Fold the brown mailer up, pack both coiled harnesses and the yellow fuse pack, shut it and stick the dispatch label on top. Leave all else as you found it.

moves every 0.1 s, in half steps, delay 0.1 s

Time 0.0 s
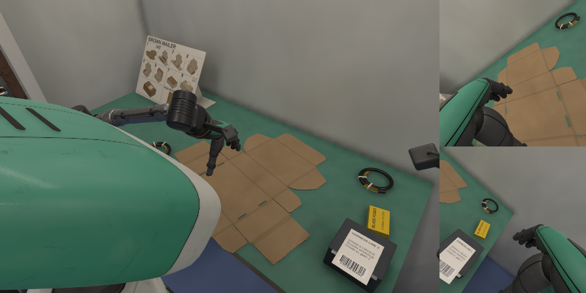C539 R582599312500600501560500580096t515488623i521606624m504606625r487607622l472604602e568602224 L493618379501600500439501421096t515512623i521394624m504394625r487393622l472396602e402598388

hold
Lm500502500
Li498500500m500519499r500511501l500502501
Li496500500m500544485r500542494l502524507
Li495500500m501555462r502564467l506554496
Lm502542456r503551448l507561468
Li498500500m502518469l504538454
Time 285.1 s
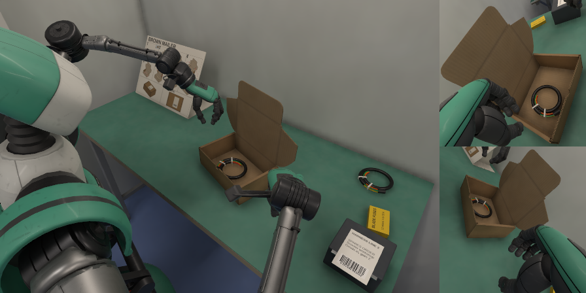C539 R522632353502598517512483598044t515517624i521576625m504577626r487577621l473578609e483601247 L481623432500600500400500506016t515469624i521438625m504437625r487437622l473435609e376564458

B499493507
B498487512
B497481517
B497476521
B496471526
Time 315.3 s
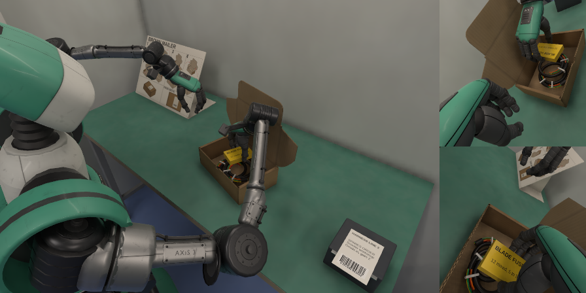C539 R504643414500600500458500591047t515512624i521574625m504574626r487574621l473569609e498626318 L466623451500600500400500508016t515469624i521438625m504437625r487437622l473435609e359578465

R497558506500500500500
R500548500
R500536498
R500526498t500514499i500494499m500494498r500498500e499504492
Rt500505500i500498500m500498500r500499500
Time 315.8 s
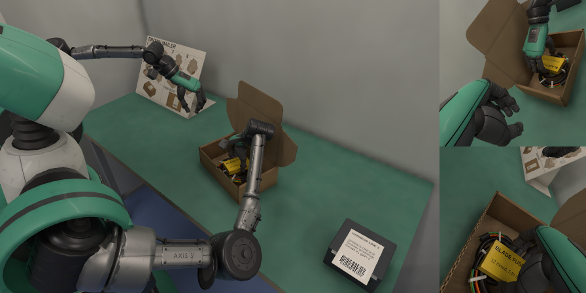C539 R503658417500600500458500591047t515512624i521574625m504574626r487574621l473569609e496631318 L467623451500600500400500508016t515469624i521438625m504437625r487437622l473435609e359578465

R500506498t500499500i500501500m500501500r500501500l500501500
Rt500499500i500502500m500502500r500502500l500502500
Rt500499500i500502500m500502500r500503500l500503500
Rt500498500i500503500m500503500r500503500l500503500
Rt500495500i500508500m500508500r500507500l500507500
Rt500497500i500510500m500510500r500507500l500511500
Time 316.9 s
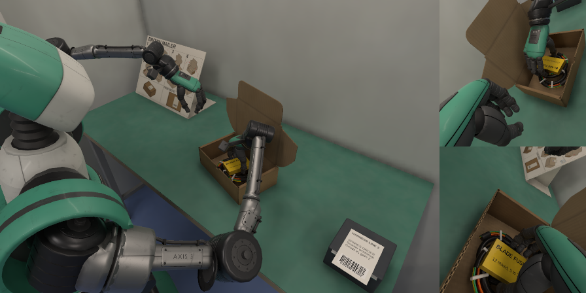C539 R503658417500600500458500591062t515509624i521586625m504586625r487584622l473586609e496631318 L466623451500600500400500508016t515469624i521438625m504437625r487437622l473435609e359578465

Rt500508499i500496500m500498500
Rt501514499i500492500m500495500
R500498500t501517498i500490500m500494500 L500500500500502500500t500503500i500497500m500498500r500498500l500498500
R500480500t500494500i500498500m500498500 L505504495500508500500t500508500i500492500m500492500r500492500l500492500
R500454500t499490500 L507510489498514500500t500509500i500491500m500492500r500491500l500492500
R498450500t499489500 L507510491498514500500t500506500i500494500m500494500
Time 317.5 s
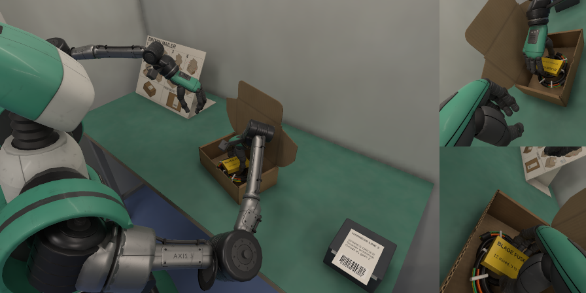C539 R503658417500600500458500591048t516519624i521583625m504583625r487584622l473586609e496631318 L467624451500600500400500509019t515470624i521436625m504436625r487436622l473434609e359578465

R498472500t500495500i500501500
Rt500499500
Rt500501500
R498484498 L502502496500504500500
R496454496502504500500 L505506493500510500500
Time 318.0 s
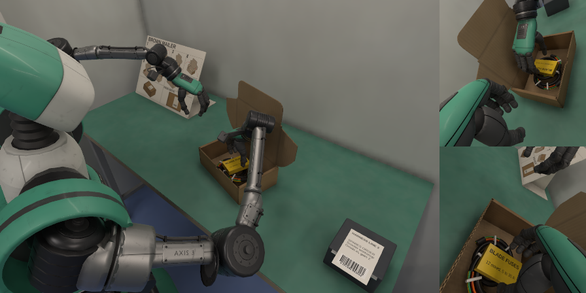C539 R503651417500600500458500591059t515509624i521583625m504583625r487584622l473586609e497628319 L468625449500600499401500517034t515477624i521429625m504429625r487428622l473426609e360578466

R495432491504512500500 L507508489500514502500
R494434485506524501500 L508510487500518502500
R492442481506532501500t500506500i500495500m500495500r500495500l500495500 L508512487498520500500
R490452481508536501500t500512500i500489500m500490500r500489500l500489500 L510514487498520500500
R490458483508536501500t500502500i500499500m500499500r500494500l500495500 L509512489498518500500
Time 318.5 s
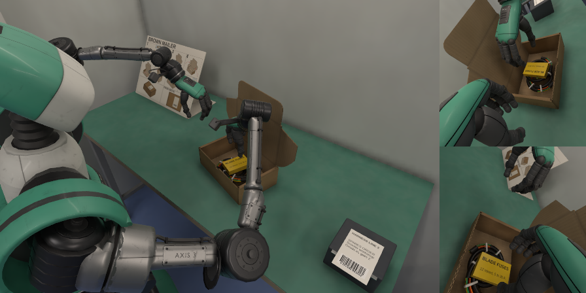C539 R501636414500600504472496596057t515511624i521582625m504582625r487583622l473584609e499626315 L470628447499600499405499530034t515477624i521429625m504429625r487428622l473426609e364578466

R490462483508536501500t501507500i500498500m500499500r500495500l500496500 L510512487498520502500
R492460485508536501500t500502500i500496500m500497500r500497500l500498500 L508514487500520502500
R495458487506536501500i500495500m500496500r500496500l500496500 L509514489500520500500
R495454489506536501500t500503500i500495500m500496500 L509512489498520500500
R497452494506536501500t500501500i500499500m500500501 L508512487498518500500
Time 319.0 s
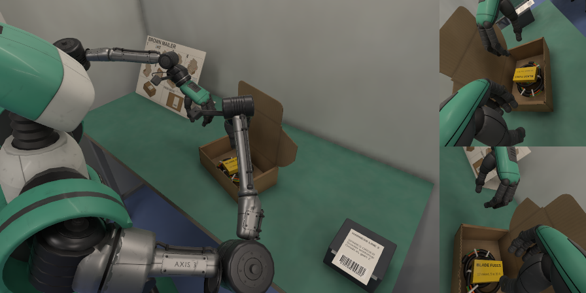C539 R499626410502599511506489599040t515519624i521573625m504575625r487573622l473575609e500625309 L472631443498600498412499547034t515477624i521429625m504429625r487428622l473426609e370579467

R498448496504536498500t501508499i500496499m500498500 L508512487498518500500
R502444500504538498500t500502500i500499500m500497500 L510514487498520500500e522500499
R504440504504538498500t500505500i500497500m500498500 L509514489498520502500
R505438509502536498500t500498501i500501501m500499500 L509512489498520502500
R507434511500536498500i500501500m500499500 L510512487498520500500
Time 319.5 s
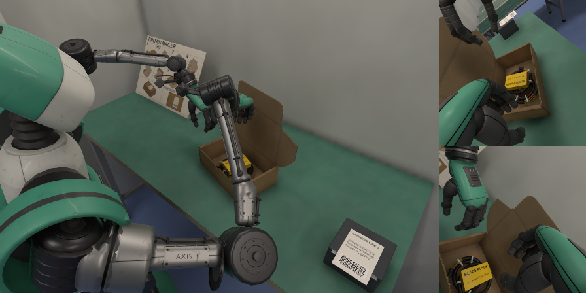C539 R500613409506599514536485592032t515524624i521570625m504572625r487572622l473574609e502619314 L474635440497600497420499560034t515477624i521429625m504429625r487428622l473426609e376580467

R509434513500538498500 L508514487500520500500
R511434513502538498500t500499500 L508512487500518500500
R516436516502536498500 L508512487498518502500
R531444524502536498500e493442541 L510512487498520502500
R554460539502534498500e489446539 L509514489498520500500
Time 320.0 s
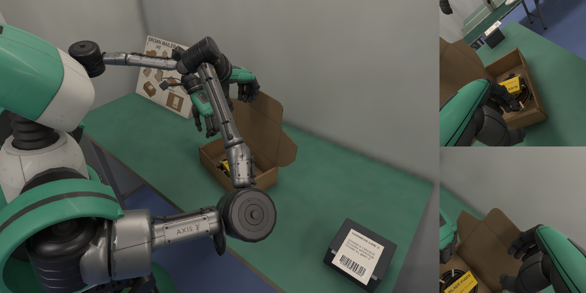C539 R502596412511599513564483575034t515523625i521571625m504571625r487572622l473574609e502605326 L477638437496600497432499574034t515477624i521429625m504429625r487428622l473426609e383582467

R573476549500528498500e488454537 L510514487498520500500
R584494554500522500500e489452529 L510514487498520500500
R573502545500516498500e492454515 L509510491500516500500
R540500523502508498500e498472504 L505502495
hold
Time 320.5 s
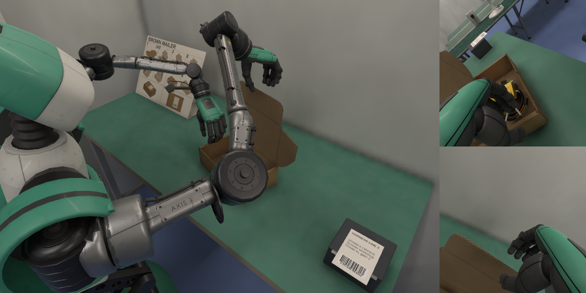C539 R520589425514599509582484555034t515523624i521571625m504571625r487572622l473574609e499592335 L480642434494600496448500585034t515477624i521429625m504429625r487428622l473426609e390584466

R500500498502500498500
R500498500
hold
R500502500 L500502500
R498514500 L498516500
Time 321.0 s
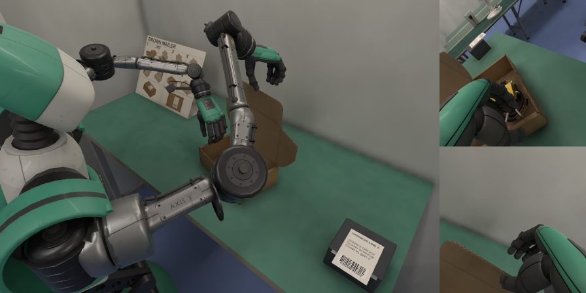C539 R522589426515598509583483554034t515523624i521571625m504571625r487572622l473574609e499591335 L480642434494600497448500586034t515477624i521429625m504429625r487428622l473426609e390584466

R496528498 L498530500
R498538498 L498540500
R498540498 L500540500e508508499
R498540498 L498540500
R496536498 L498536500500500500500
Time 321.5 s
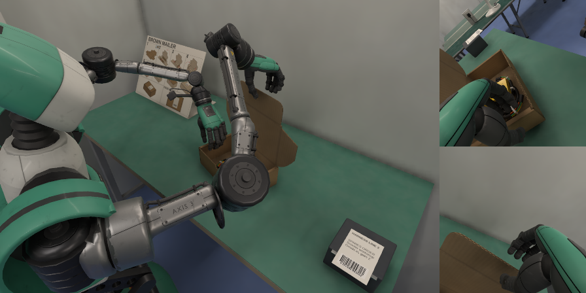C539 R521597426515598510583482554034t515523624i521571625m504571625r487572622l473574609e500595333 L479650434494600496448500586034t515477624i521429625m504429625r487428622l473426609e391587466

R498524498 L498526500
R500508498
hold
Rt500502500i500498500m500498500r500498500l500498500 Lt500497500i500502500m500502500r500503500l500502500
Rt500505500i500496500m500495500r500495500l500495500 Lt500494500i500505500m500505500r500506500l500505500
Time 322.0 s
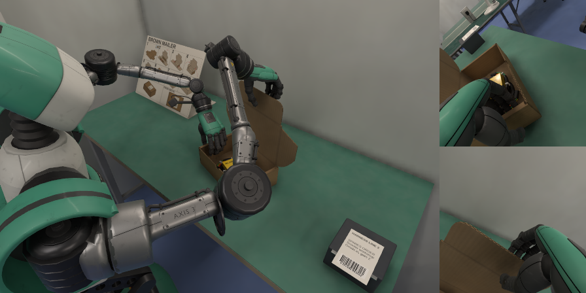C539 R521602425515598510583482554034t515523624i521571625m504571625r487572622l473574609e501599331 L479655434494600496448500586034t515477624i521429625m504429625r487428622l473426609e392589466

Ri500496500r500495500
Rt500505500i500496500m500495500r500495500l500495500 Lt500495500i500505500m500505500r500506500l500505500
Rt500504500i500496500m500495500r500495500l500495500 Lt500496500i500505500m500505500r500506500l500505500
Rt500504500i500496500m500495500r500495500l500495500 Lt500496500i500505500m500505500r500506500l500505500
Rt500504500i500495500m500495500r500495500l500495500 Lt500496500i500505500m500505500r500506500l500505500
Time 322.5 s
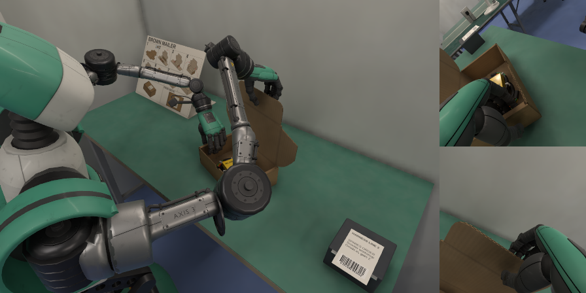C539 R521602425515598510583482554021t515529624i521566625m504564625r487565622l473567609e501599331 L479655434494600496448500586020t515470624i521435625m504436625r487436622l473433609e392589466

Rt499504500i500495500m500495500r500495500l500495500 Lt500496500i500505500m500505500r500506500l500505500
Rt499504500i500495500m500495500r500495500l500495500 Lt500496500i500505500m500505500r500506500l500504500
Rt500505500i500495500m500495500r500495500l500495500 Lt500496500i500505500m500505500r501506500l500505500
Rt500505500i500495500m500495500r500495500l500495500 Lt500495500i500506500m500505500r501501499l500505500
Rt500505500i500495500m500495500r500494500l500495500 Lt500497499i500502499m500501499r500502499l500506500
